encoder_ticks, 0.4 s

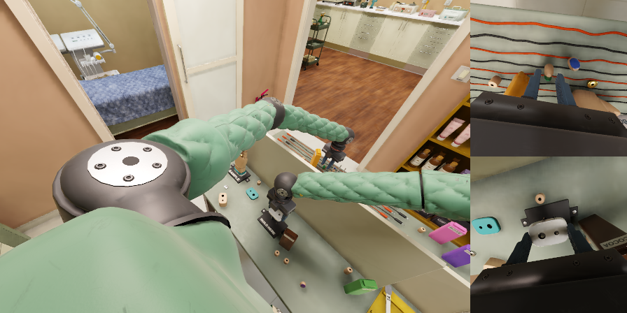R joints 86 -8 -124 100 -102 58 -68, 488 268 920, 0 0 -100, 0 -100 0, 65. L joints 72 27 -102 48 93 -71 15, 952 320 860, -13 2 -99, -13 -99 0, 28. Torso joints 917. Base. Head 53 46. Camera 117 71 1676, 41 55 -73, 80 -60 -1
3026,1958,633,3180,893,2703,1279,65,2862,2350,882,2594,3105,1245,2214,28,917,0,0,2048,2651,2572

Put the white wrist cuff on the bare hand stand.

2958,1965,630,3138,842,2714,1264,55,2843,2333,886,2557,3103,1257,2196,28,916,0,0,2048,2650,2571
